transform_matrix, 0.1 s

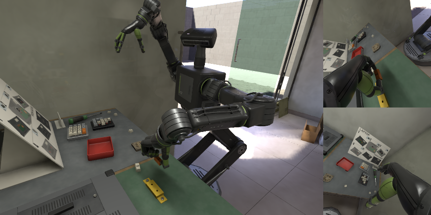R 427 34 400, 0 0 -100, 100 0 0, 96, tips 15 -12 123, 21 106 124, 4 106 125, -13 107 122, -28 104 102. L 425 435 64, -1 1 -100, -19 98 1, 19, tips 17 -23 106, 17 -69 108, 7 -43 72, -10 -41 63, -21 -39 58. Base. Camera 607 889 456, -35 -86 -37, -93 36 4
right matrix: 0.000 1.000 -0.002 0.427 1.000 0.000 -0.002 0.034 -0.002 -0.002 -1.000 0.400; gripper: 0.096; thumb: 0.015 -0.012 0.123; index: 0.021 0.106 0.124; middle: 0.004 0.106 0.125; ring: -0.013 0.107 0.122; little: -0.028 0.104 0.102
left matrix: -0.981 -0.193 -0.015 0.425 -0.193 0.981 0.005 0.435 0.013 0.008 -1.000 0.064; gripper: 0.019; thumb: 0.017 -0.023 0.106; index: 0.017 -0.069 0.108; middle: 0.007 -0.043 0.072; ring: -0.010 -0.041 0.063; little: -0.021 -0.039 0.058
base: 0.000 0.000 0.000

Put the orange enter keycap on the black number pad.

right matrix: 0.000 1.000 -0.002 0.427 1.000 0.000 0.000 0.034 0.000 -0.002 -1.000 0.400
left matrix: -0.948 -0.319 -0.010 0.436 -0.319 0.948 -0.004 0.392 0.011 0.000 -1.000 0.063; gripper: 0.017; index: 0.017 -0.068 0.107
